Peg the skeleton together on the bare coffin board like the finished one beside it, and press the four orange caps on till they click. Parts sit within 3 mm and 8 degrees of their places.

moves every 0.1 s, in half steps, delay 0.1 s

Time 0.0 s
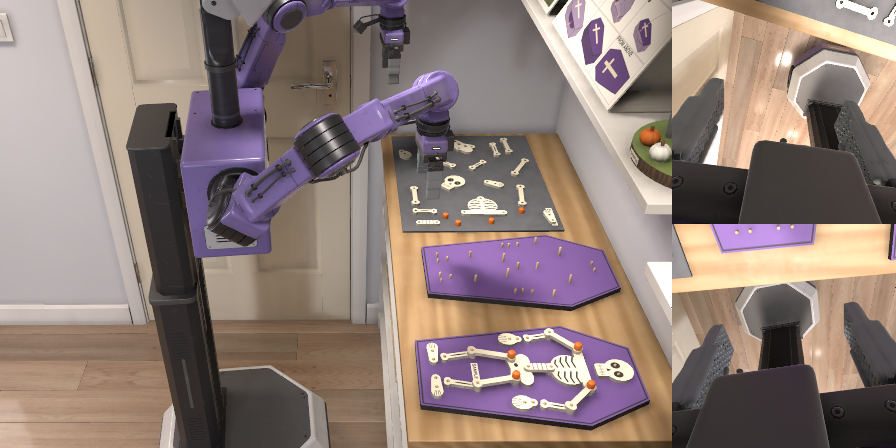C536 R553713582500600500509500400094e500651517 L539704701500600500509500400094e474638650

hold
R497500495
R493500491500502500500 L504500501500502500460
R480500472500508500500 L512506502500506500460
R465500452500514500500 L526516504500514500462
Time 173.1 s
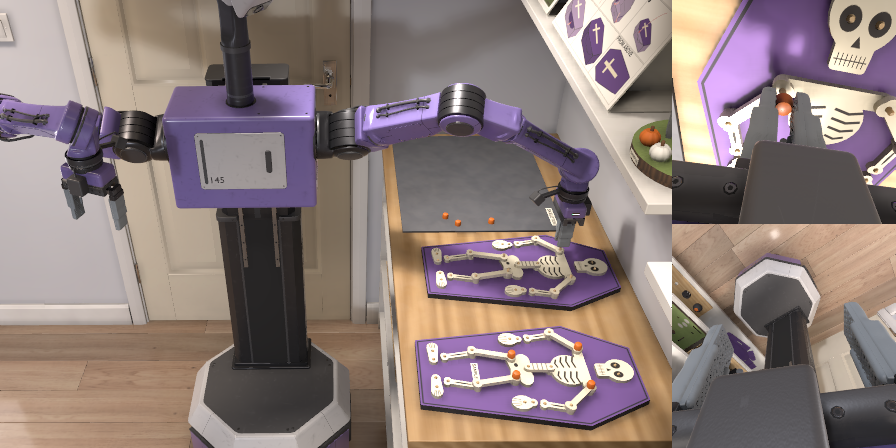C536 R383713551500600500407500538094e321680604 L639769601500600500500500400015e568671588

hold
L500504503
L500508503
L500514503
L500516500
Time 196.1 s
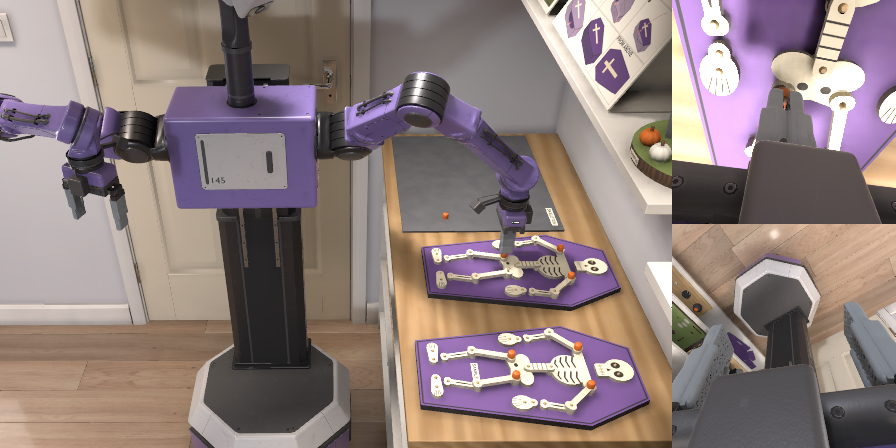C536 R383713551500600500407500538094e321680604 L604770596500600500500500400019e546658574

L460480567
L445490595e495472528
L429498622e507472539
L419502639e515474548
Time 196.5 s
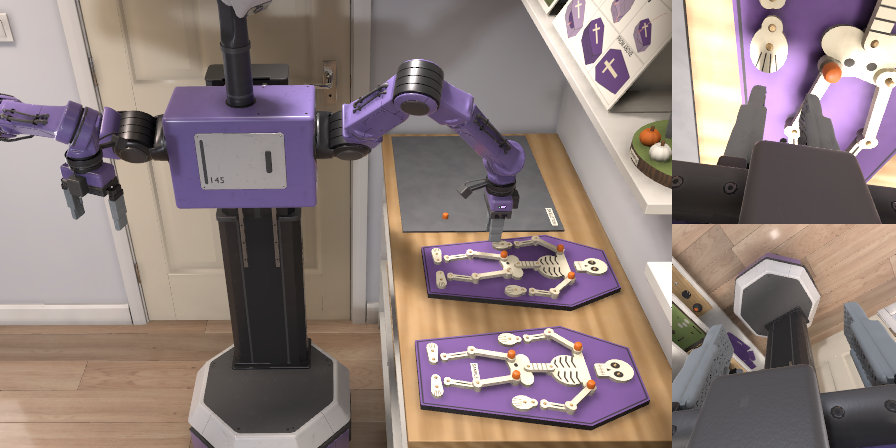C536 R383713551500600500407500538094e321680604 L597766608500600500500500400030e544654577

L413506644e527478559
L413514641e539484567
L424524623e550494568
L442532601e553504565
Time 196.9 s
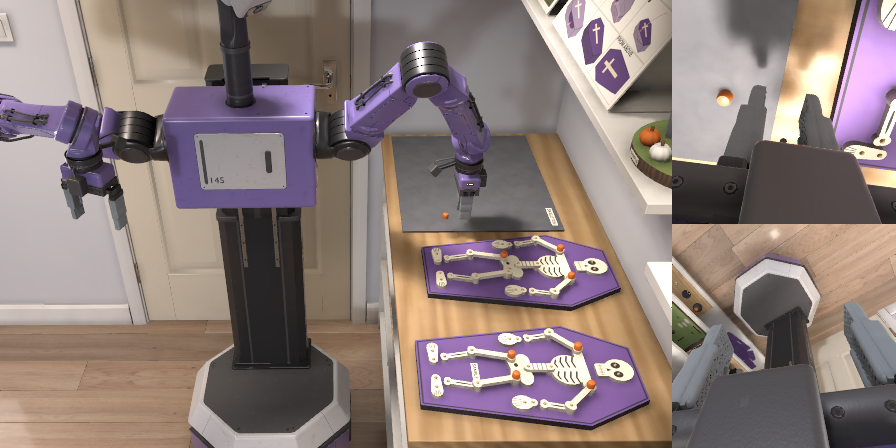C536 R383713551500600500407500538094e321680604 L582767633500600499500499400030e548649587

L462530567e544514544
L477522538e530516519
L490512516
hold
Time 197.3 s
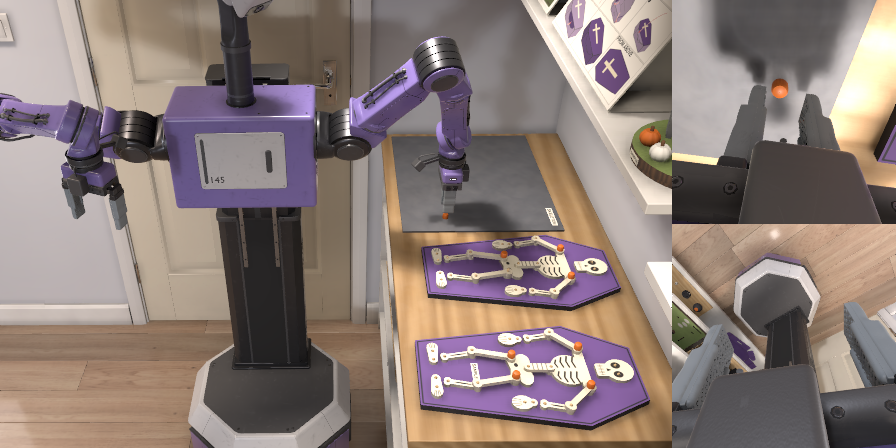C536 R383713551500600500407500538094e321680604 L575772644500600500500500400030e557651596

hold
hold
L501508502e506508498
L503516500e514514498
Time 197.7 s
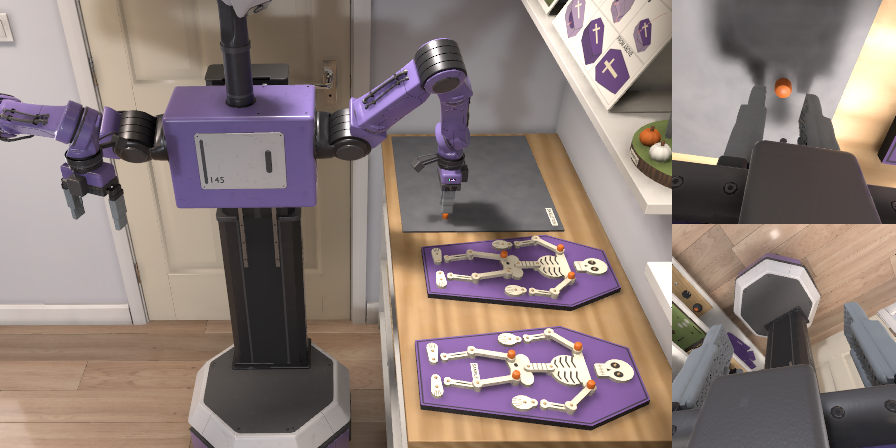C536 R383713551500600500407500538094e321680604 L575773644500600500500500400030e557651596

L503526500e523522499
L503528500e524522500
L500526500
L500520500
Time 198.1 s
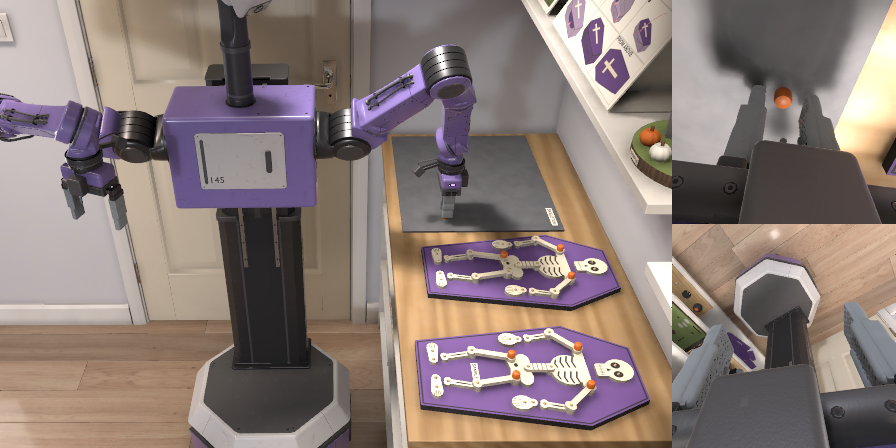C536 R383713551500600500407500538094e321680604 L575777644500600500500500400030e560654596

L500512500
L500506500500500500470
hold
hold
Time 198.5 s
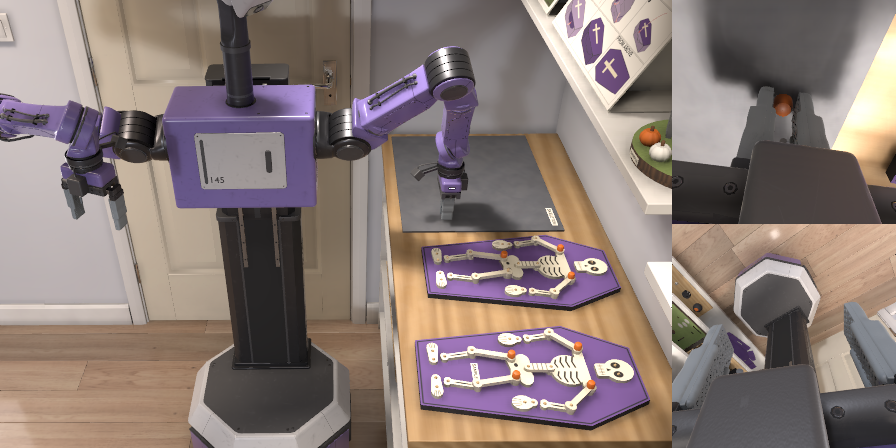C536 R383713551500600500407500538094e321680604 L575779645500600500500500400015e562656597

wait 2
L500492500
L502482499
L505458490
L510438475
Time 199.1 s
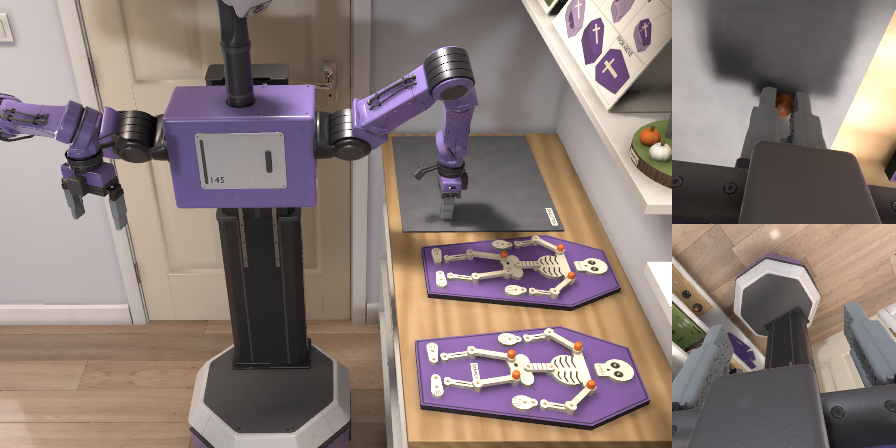C536 R383713551500600500407500538094e321680604 L575778644500600500500500400014e561655597

L524432445
L538442412e423482426
L554464379e427496425
L564484357e438508432
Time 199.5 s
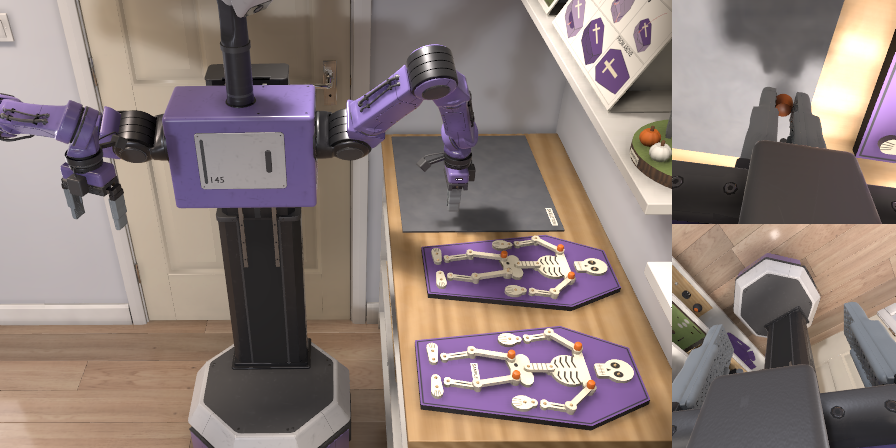C536 R383713551500600500407500538094e321680604 L579767636500600500500500400014e550651587

L571498344e450516442
L571500341e463522448
L571502341e474526454
L568502346e484530461
